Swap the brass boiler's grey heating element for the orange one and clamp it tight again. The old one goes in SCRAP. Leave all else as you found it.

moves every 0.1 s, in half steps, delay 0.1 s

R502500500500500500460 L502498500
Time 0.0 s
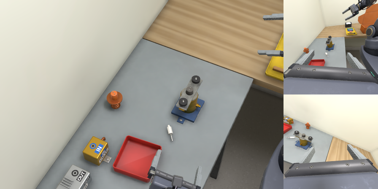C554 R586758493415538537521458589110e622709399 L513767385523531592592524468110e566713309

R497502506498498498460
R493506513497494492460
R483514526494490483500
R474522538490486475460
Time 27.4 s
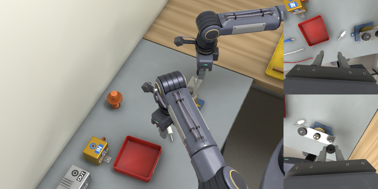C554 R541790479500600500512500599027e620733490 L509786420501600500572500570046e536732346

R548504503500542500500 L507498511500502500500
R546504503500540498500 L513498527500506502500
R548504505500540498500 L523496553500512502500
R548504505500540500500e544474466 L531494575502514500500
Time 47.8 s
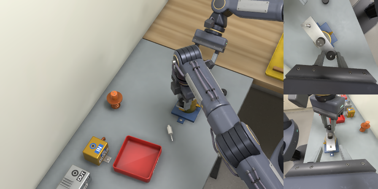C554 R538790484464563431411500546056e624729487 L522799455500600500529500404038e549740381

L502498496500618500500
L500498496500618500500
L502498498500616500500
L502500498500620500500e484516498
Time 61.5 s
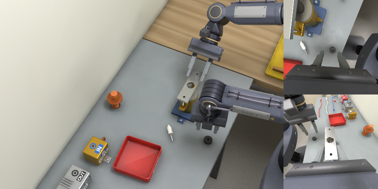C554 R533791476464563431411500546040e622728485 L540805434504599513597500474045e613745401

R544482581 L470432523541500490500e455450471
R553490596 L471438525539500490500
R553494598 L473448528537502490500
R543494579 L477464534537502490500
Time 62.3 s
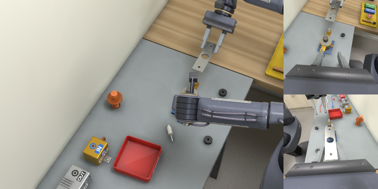C554 R548787503464563431411500546040e625733490 L529789449518574565596500473045e593731392

L484500541537500492500
L489500531529500493500
L492496519520500496500
L497498508510500497500
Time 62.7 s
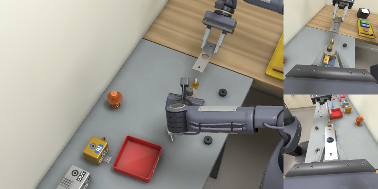C554 R548787503464563431411500547040e625733490 L526789456522558579596500473045e586731392

L500498500
L502498498
hold
L502500500
L505512511
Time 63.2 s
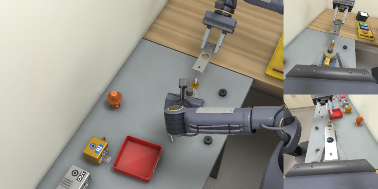C554 R548787503464563431411500546040e625733490 L526789457522556580596500473045e585731392

L510526525
L514540540e503530526
L516542546e503536530
L512534539
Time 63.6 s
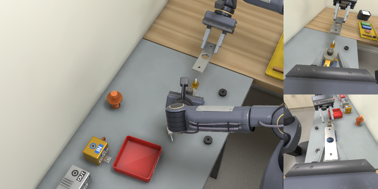C554 R548787503464563431411500546040e625733490 L528796465522557579596500473045e585736396

L509522527
L505508513
hold
hold
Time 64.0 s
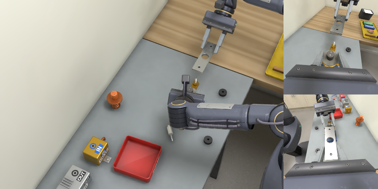C554 R548787503464563431411500546040e625733490 L529799469522556579596500473045e585739398

L502498496500500500460
L502498496500500500460
L502498498500500500460
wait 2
L500500496502500500468
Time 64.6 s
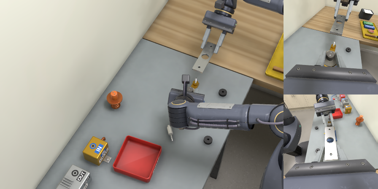C554 R548787503464563431411500546040e625733490 L529799469522557579596500473023e586739398

hold
L500500496500500500500
hold
hold
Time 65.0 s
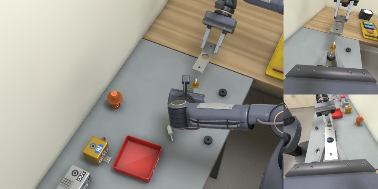C554 R548787503464563431411500546040e625733490 L529799469522556580596500473023e585738398

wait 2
L500488498
L500474496
L502448498e507484489
L502428496e510480485
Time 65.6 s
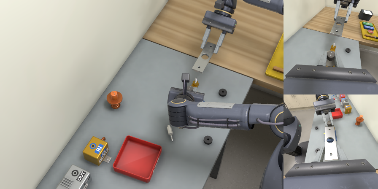C554 R548787503464563431411500546040e625733490 L529795469522557579596500473023e586737396

L499416494e506476480
L491418485e498476478
L477432470e486478479
L461456450502498500500e474482479
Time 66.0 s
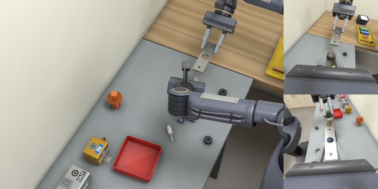C554 R548787503464563431411500546040e625733490 L528780467522557579596500473023e587733393

L441476430e460486478
L432492417500496500500e450490479
L428506413e444496480
L428512413500498500500e442502480
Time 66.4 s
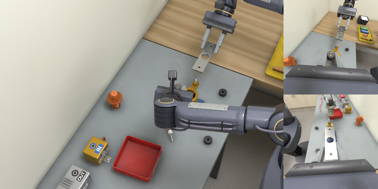C554 R548787503464563431411500546040e625733490 L513777451520556580597500475023e577729387

L430520415500498500500e439508482
L432528417e437512482
L432536417502496500500e435518482
L434542419e432524481
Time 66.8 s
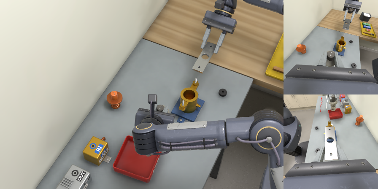C554 R548787503464563431411500547040e625733490 L501782436520556580597500476023e567730384

L435544421500498500500e432528481
L437546423500498502500e432530479
L450556437e441534484
L464564454500498500500e453536491
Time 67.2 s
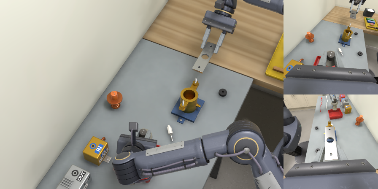C554 R548787503464563431411500547040e625733490 L486793419518556581598500478023e550737379

L482570474e464538502
L493566489e475534508
L500548496
L500530496500500500523
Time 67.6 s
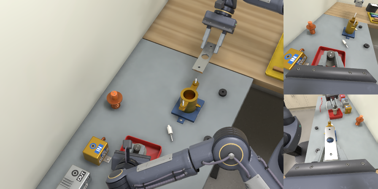C554 R548787503464563431411500547040e625733490 L483807416517556581598500479023e545744380

hold
L502502498
hold
hold
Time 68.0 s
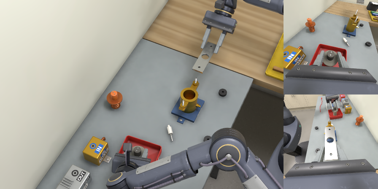C554 R548787503464563431411500546040e625733490 L483809416518556581598500479046e544745380

hold
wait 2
L500470498
L500444502500498500504
L492432521502494500500e518480500
